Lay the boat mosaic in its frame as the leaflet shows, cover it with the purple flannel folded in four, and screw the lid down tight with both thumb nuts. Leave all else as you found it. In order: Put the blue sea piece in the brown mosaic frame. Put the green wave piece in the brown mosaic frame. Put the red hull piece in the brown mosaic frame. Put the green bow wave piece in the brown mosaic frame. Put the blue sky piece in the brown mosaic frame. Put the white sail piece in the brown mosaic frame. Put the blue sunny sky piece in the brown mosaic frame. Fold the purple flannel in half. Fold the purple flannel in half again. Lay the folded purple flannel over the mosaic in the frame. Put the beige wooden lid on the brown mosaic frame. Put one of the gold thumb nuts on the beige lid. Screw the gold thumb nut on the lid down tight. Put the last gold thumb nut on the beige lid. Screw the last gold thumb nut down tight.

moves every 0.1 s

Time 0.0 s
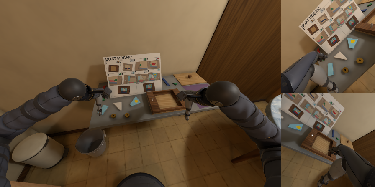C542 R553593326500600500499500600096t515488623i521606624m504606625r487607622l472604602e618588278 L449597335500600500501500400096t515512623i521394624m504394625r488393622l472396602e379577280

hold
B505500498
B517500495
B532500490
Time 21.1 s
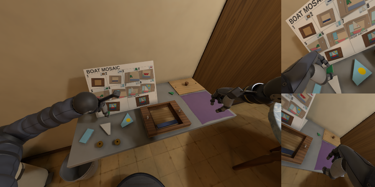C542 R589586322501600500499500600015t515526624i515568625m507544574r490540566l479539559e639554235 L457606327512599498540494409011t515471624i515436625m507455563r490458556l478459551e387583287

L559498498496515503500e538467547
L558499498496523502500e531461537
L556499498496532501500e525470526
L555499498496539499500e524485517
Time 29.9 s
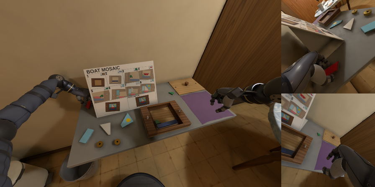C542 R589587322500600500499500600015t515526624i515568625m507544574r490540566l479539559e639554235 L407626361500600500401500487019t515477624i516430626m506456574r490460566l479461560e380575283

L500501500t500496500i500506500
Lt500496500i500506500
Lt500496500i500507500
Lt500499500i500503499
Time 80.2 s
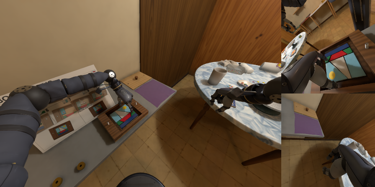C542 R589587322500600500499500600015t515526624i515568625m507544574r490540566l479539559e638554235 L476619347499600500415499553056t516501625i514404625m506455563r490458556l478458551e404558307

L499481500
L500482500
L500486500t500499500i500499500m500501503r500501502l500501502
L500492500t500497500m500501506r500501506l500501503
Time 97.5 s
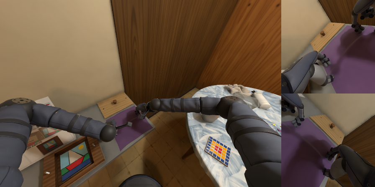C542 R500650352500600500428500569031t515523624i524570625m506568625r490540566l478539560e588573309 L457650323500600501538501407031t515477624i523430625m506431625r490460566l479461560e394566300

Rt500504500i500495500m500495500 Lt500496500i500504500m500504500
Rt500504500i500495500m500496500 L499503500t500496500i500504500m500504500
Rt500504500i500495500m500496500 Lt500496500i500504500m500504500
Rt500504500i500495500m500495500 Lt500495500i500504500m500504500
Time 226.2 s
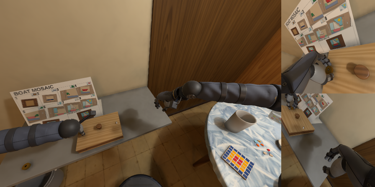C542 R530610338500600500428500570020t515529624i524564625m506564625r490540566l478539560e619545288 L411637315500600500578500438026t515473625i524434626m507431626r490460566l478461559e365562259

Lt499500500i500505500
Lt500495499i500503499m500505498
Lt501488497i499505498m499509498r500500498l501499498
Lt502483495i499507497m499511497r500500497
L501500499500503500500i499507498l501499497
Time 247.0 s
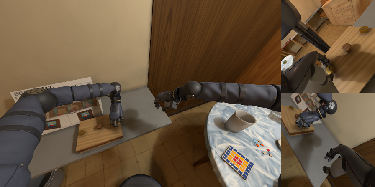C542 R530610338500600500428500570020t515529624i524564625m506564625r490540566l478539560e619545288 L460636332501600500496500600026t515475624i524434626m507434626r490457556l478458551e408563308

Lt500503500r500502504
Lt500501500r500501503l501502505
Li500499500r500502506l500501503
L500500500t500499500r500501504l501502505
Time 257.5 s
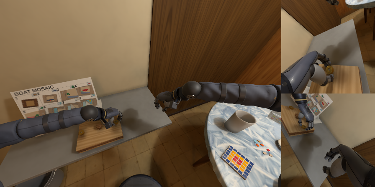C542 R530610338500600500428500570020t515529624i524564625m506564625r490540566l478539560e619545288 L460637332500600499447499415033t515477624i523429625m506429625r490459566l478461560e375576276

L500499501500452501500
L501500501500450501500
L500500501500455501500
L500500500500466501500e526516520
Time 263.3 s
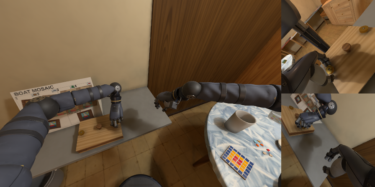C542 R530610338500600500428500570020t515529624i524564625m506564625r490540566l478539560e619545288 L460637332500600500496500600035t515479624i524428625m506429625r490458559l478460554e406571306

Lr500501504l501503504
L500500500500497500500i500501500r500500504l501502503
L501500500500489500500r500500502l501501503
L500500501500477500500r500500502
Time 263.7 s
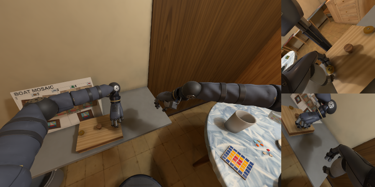C542 R530610338500600500428500570020t515529624i524564625m506564625r490540566l478539560e619545288 L460637332500600500484500599034t515478624i524429625m506429625r490459564l479462558e405571306

L500500501500463500500r500500502
L500500500500454500500l500499501e469500480
L499500500500450500500r500501501
L499499500500449500500
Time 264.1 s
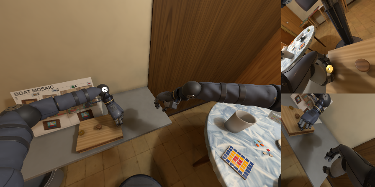C542 R530610338500600500428500570020t515529624i524565625m506564625r490540566l478539560e619545288 L460637332499600500424499565034t515478624i524429625m506429625r490460566l478461559e393572297

L500499499500449499500
L500499500501450499500e468493469
L500500500501452500500
L500500500500455500500
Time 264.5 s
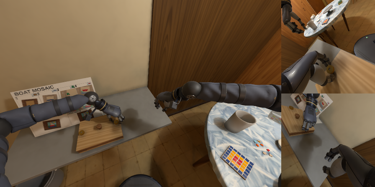C542 R530610338500600500428500570020t515529624i524564625m506564625r490540566l478539560e619545288 L460637332499600500400499496034t515478624i524429625m506429625r490460566l478461559e380570285

L501500499500459499500
L501500499501463499500
L501500499501465500500e492504487
L501500499500465500500e496520486
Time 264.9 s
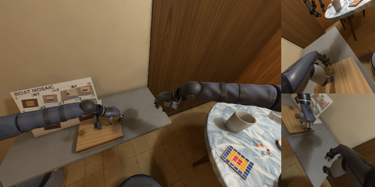C542 R530610338500600500428500570020t515529624i524564625m506564625r490540566l478539560e619545288 L460637332499600500417499444034t515478624i524429625m506429625r490460566l478461559e375569278

L500499500500463500500
L499500501500460500500e504523495
L500500501501456500500
L500500501500452500500
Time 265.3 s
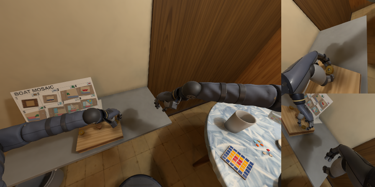C542 R530610338500600500428500570020t515529624i524565625m506564625r490540566l478539560e619545288 L460637332500600500467500406034t515478624i524429625m506429625r490460566l478461559e377580275

L500499501500450501500
L500500501500453501500e531525524
L500500500500463501500
L500500500500475501500
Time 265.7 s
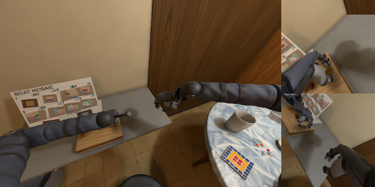C542 R530610338500600500428500570020t515529624i524565625m506564625r490540566l478539560e619545288 L460636332501600500528500404034t515478624i524429625m506429625r490460566l478461559e387590283

L500501499500488501500
hold
L500500500499500501500
L500500500
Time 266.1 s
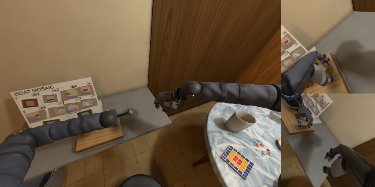C542 R530610338500600500428500570020t515529624i524564625m506564625r490540566l478539560e619545288 L460637332500600500534500406034t515478624i524429625m506429625r490460566l478461559e390592285

hold
hold
Lt500498500i500501500m500502500
Lt500495500i500504500m500505500
Lt500495500m500505500
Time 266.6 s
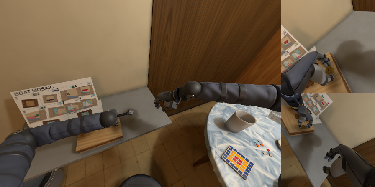C542 R530610338500600500428500570020t515529624i524565625m506564625r490540566l478539560e619545288 L460637332500600500534500406028t515475624i524431625m506432625r490460566l478461559e390592285

Lt500495500i500504500m500505500
Lt500501500i500504500m500505500
Lt500501500i500504500m500502500
Li500504500m500500499
Li500504500
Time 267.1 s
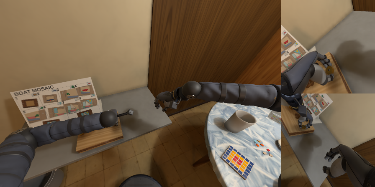C542 R530610338500600500428500570020t515529624i524565625m506564625r490540566l478539560e619545288 L460637332500600500534500406025t515476625i524437625m506435625r490460566l478461559e390592285

Li499502500
Lt500494499m500503500
Lt501491498i499502499m500504499r500500497l501500498
L500500500500507500500t501493498
L500500500500517500500t501492499i499504499m500504499r500500497l501500497
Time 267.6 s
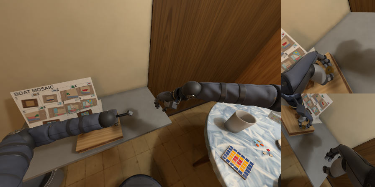C542 R530610338500600500428500570020t515529624i524564625m506564625r490540566l478539560e619545288 L460637332500600500527500404023t516474624i524437625m506435625r490460563l479461557e389591284

L500500500500530500500t500491498m500505499r500500497
L500500500500542500500t499490498i499505499l500500498e469474480
L500500500500549499500t499488497m500505498r500500497l500500498
L500500500500551499500t499487497i500505498m500506498l500499498
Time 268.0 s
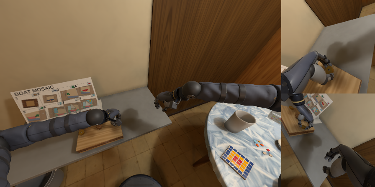C542 R530610338500600500428500570020t515529624i524565625m506564625r490540566l478539560e619545288 L460637332499600499463499407021t516473624i523438625m506436625r490460560l479460555e379582277

L499500500500547499500i500506498r500499497l501499498e484471492
L499500500500541499500t498487497l500499498
L499500501500537499500r500499498l500499498
L499500501500535499500r500499498
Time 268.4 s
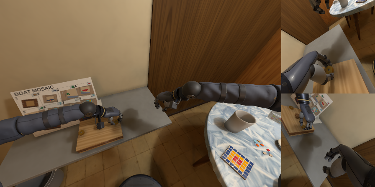C542 R530610338500600500428500570020t515529624i524564625m506564625r490540566l478539560e619545288 L460637332499600500416499445021t516473624i524438625m506436625r490459558l478459552e374572276

L499500501500535499500
L499500502500536499500
L500500502500539500500m500507497r500499499l500499499
L500500502500543500500
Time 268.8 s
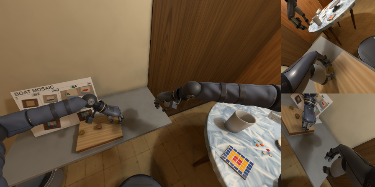C542 R530610338500600500428500570020t515529624i524564625m506564625r490540566l478539560e619545288 L460637332499600500400499499021t517473624i524438625m507436625r490458556l478458551e378572282

L500500502500547499500
L500500502500549499500e529504531
L500500502500551500500t496488496i499505498r499499500
L501500502500552500500
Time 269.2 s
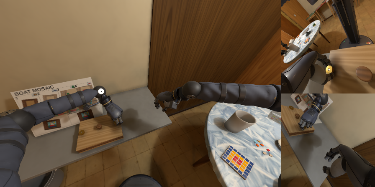C542 R530610338500600500428500570020t515529624i524564625m506564625r490540566l478539560e619545288 L460637332500600501426500568021t517472624i525437625m507436625r490458556l478458551e390574294

L501500502500551500500e537496530
L501500501500551501500
L501499501500543501500e531492522
L502499502500532501500
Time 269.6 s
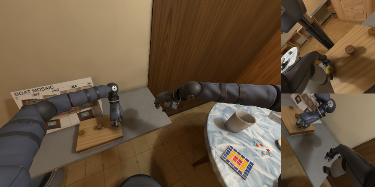C542 R530610338500600500428500570020t515529624i524564625m506564625r490540566l478539560e619545288 L459637332501600500480500598021t516472624i525437625m507435625r490457556l478458551e403572304

L502499501500519501500
L502499501
hold
hold
L501500500
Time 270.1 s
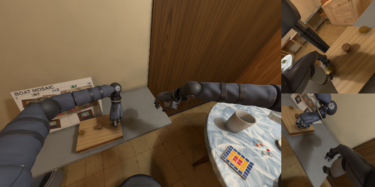C542 R530610338500600500428500570020t515529624i524564625m506564625r490540566l478539560e619545288 L460637332500600500496500600021t516472624i525437625m507435625r490457556l478458551e407572306

hold
hold
hold
L500500500
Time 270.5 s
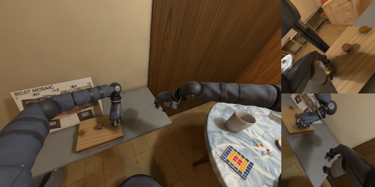C542 R530610338500600500428500570020t515529624i524564625m506564625r490540566l478539560e619545288 L459637332500600500496500600021t515472624i525437625m507435625r490457556l478458551e407572306

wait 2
Lt498489498i499505499m499509497
Lt498491498i499504499m499508497
Lt499496499i500502500m500503499
Lt500500499i500499500m501499500
Lt500502500i500498500m501498500
Lt500503500i500497500m500497500
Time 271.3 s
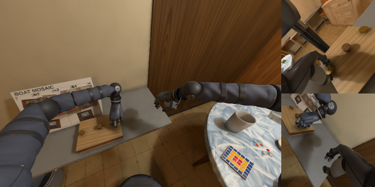C542 R530610338500600500428500570020t515529624i524565625m506564625r490540566l478539560e619545288 L459637332500600500496500600024t515474624i525436625m507434625r490457556l478458551e406572306

Lt500504500i500496500m500496500
Lt500503500
Lt500501500i500496500m500497500r500501502l500501502
L500500500500499500500r501503504
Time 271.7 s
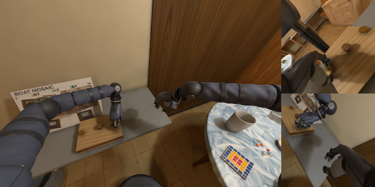C542 R530610338500600500428500570020t515529624i524564625m506564625r490540566l478539560e619545288 L459637332500600500496500600031t515477624i525432625m507430625r490458557l478458551e406572306

L501500500500492500500i499497500r500502506l501502505
L501499501500482500500m499500500r500501504l501503504
L501499500500469500500t500501500l501502505
L500500500500457499500r500500502l500501504e471503481
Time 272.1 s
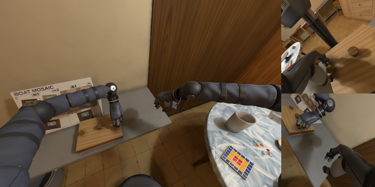C542 R530610338500600500428500570020t515529624i524564625m506564625r490540566l478539560e619545288 L460637332499600500461499592033t515477624i524429625m506429625r490460562l479461557e402573303

L499500500500451499500r500500502
L499499500500449500500r500500502e464499472
L500499499500449500500r500500502
L500500499500449499500r500500502
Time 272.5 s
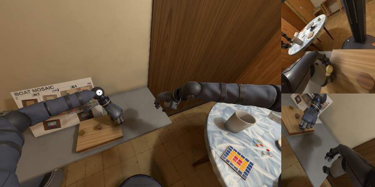C542 R530610338500600500428500570020t515529624i524564625m506564625r490540566l478539560e619545288 L460637332499600500408499539034t515478624i524429625m506429625r490460565l478461559e387573292

L500500500501450499500e471494470
L500499500501453500500
L500499500501457500500
L501500499500461499500
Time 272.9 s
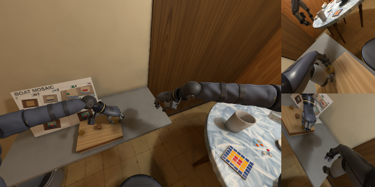C542 R530610338500600500428500570020t515529624i524564625m506564625r490540566l478539560e619545288 L460637332499600500404499471034t515478624i524429625m506429625r490460566l478461559e377570281

L501500499500464499500
L501500499500465500500e495511488
L500500499500463500500
L500500500500461500500
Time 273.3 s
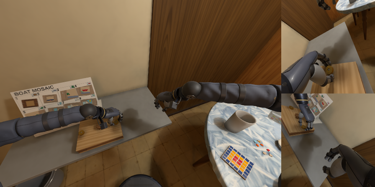C542 R530610338500600500428500570020t515529624i524564625m506564625r490540566l478539560e619545288 L460637332499600499428499430034t515478624i524429625m506429625r490460566l478461559e375573275

L500499501501458500500
L500500501501454500500
L500500501500450501500
L500500501500450501500
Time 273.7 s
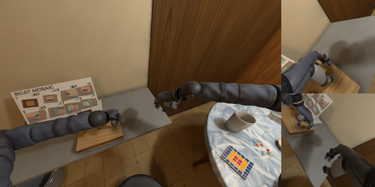C542 R530610338500600500428500570020t515529624i524564625m506564625r490540566l478539560e619545288 L460637332501600500498500400034t515478624i524429625m506429625r490460566l478461559e381584279

L500500501500460501500
L500500500500471501500
L500500499500484501500
hold
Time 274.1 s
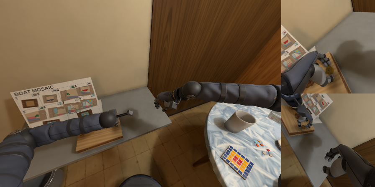C542 R530610338500600500428500570020t515529624i524564625m506564625r490540566l478539560e619545288 L460637332501600500534500406034t515478624i524429625m506429625r490460566l478461559e390592285

L500500500499499501500
hold
hold
Lt500498500i500502500m500503500
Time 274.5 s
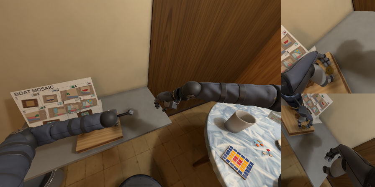C542 R530610338500600500428500570020t515529624i524565625m506564625r490540566l478539560e619545288 L460637332500600500535500406034t515478624i524429625m506429625r490460566l478461559e391592285

Lt500496500i500504500m500505500
Lm500505500
Lt500497500i500504500m500505500
Lt500502500i500504500m500505500
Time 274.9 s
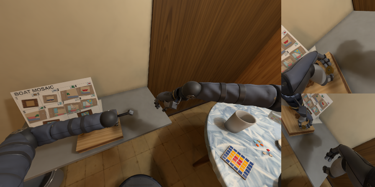C542 R530610338500600500428500570020t515529624i524565625m506564625r490540566l478539560e619545288 L460637332500600500535500406026t515475624i524434625m506435626r490460566l478461559e391592285

Li500504500m500505500
Li500504500m500500499
Li500504500m500499499
Lt500498500i500501500m500502499
Lt501494499i499502499m500505499r500500499l501500499
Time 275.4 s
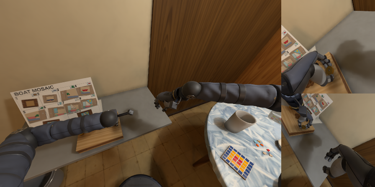C542 R530610338500600500428500570020t515529624i524564625m506564625r490540566l478539560e619545288 L460637332500600500535500406025t515476624i524436626m506436625r490460566l478461559e391592285

Lt501490498i499504498m500507498r500500497l501499497
Lt501492499
L500500499500501500500r500500497
L500500499500509500500r500500497l501500498e491492497
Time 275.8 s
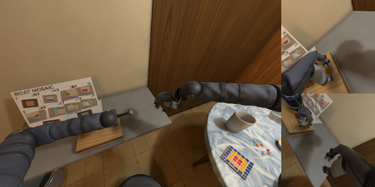C542 R530610338500600500428500570020t515529624i524564625m506564625r490540566l478539560e619545288 L460637332500600500532500405023t515475624i524437625m506437625r490460562l479460556e390592285

L500500500500520500500l501500498
L500500500500533500500t500493498r500500497l500500498
L500500499500544499500t499492498r500499497l500500498
L500500499500550499500t499491498l500500498e472471479
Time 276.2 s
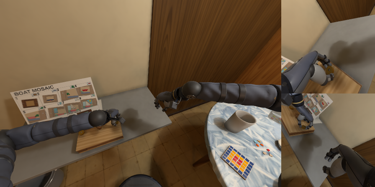C542 R530610338500600500428500570020t515529624i524565625m506564625r490540566l478539560e619545288 L460637332499600499478499402022t516474624i524436625m506437625r490459559l479460554e381584279

L500501499500550499500t499490498i499505499m500506498r500499497l500499498e479468487
L500500499500545499500i499506499m500507498l500499498
L500500499500539499500t499490498r500499498
L499501500500535499500l500499499
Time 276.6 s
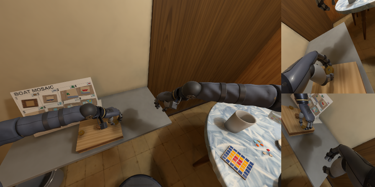C542 R530610338500600500428500570020t515529624i524564625m506564625r490540566l478539560e619545288 L460637332499600500423499436022t515474624i523437625m506437625r490459556l478459552e375573276

L499501500500534500500r500498499
L499501500500535500500
L499501501500536500500
L499500501500540500500
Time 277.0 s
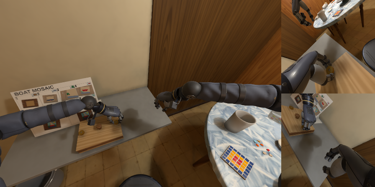C542 R530610338500600500428500570020t515529624i524564625m506564625r490540566l478539560e619545288 L460637332499600501401499485022t516474624i523437625m506438625r490457556l478458551e377571280

L499500501499543500500e518505522
L499501501499546500500
L499501501500550500500
L499501501500551500500e533502532
